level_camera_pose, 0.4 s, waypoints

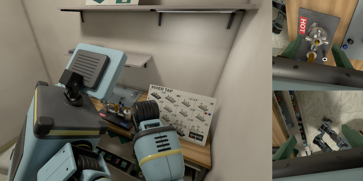R 33 469 313, 0 100 0, -30 0 -95, 110. L -222 546 802, 0 100 1, 50 -1 87, 73. Base. Camera 687, 1 51 86, 100 -1 0
R508617328500600500470500405110 L444637451500600501550499587073 B500500500

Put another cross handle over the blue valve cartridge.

L444632460500600500562500578076
